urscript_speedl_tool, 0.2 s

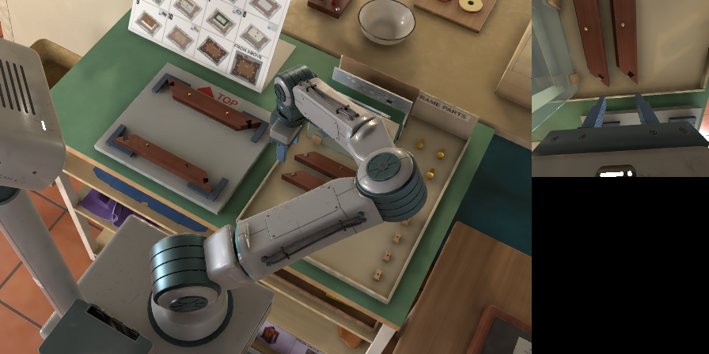R 102 1236 838, 0 100 1, -50 1 -86, 50. Base. Camera 1319, 3 85 52, 100 -4 0

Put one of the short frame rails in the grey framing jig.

speedl(in_tool([0.256, 0.041, 0.000, 0.00, 0.00, 0.00]), a=5)
rq_move(139)
set_base([0.000, 0.000, 0.00])
